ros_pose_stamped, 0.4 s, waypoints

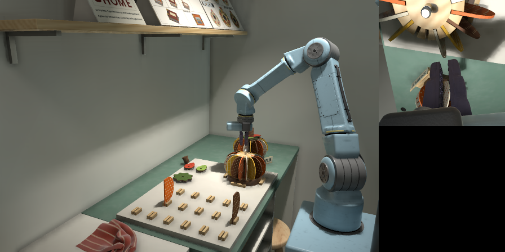R 444 -183 158, -1 2 -100, 92 39 0, 8. Base. Camera 47 1084 581, 45 -86 -26, -89 -46 0
pose: {position: {x: 0.4440, y: -0.1835, z: 0.1581}, orientation: {x: -0.551, y: -0.835, z: -0.006, w: 0.007}}
gripper: {position: 0.0080}
base: {forward: 0.0000, left: 0.0000, turn_left: 0.000}

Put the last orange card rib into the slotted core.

pose: {position: {x: 0.5027, y: -0.0365, z: 0.1636}, orientation: {x: -0.618, y: -0.786, z: 0.002, w: 0.004}}
gripper: {position: 0.0143}
base: {forward: 0.0000, left: 0.0001, turn_left: 0.000}
